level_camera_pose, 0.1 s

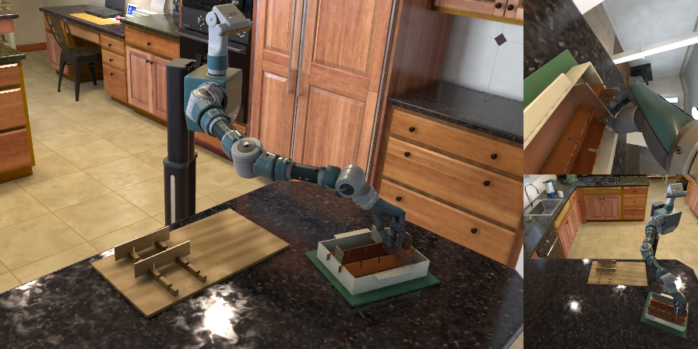R 422 813 1295, 24 86 -45, 91 -5 41, 0, tips 15 39 124, 24 52 125, 6 53 126, -10 42 57, -22 41 52. Base. Camera 1804, 3 43 90, 100 -6 0
R605703574524586455591495541000t500500500i500500500m500500500r500500500l500500500 B500500500

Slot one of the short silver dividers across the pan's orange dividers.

R606706573524587457591495541000t502508498i499496498m500496498
